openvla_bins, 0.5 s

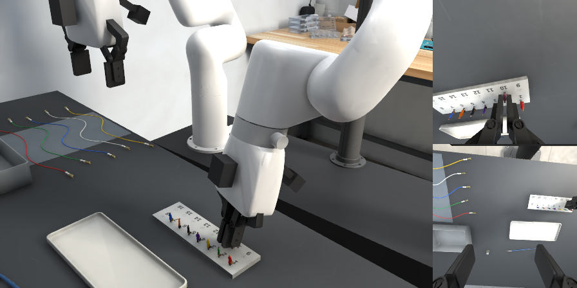R -194 -117 663, 0 90 43, 74 29 -61, 89. L 23 130 613, -22 92 31, 48 38 -79, 5. Camera 426, 0 -90 -43

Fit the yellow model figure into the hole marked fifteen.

128 128 128 128 128 128 255 128 121 125 128 126 127 58
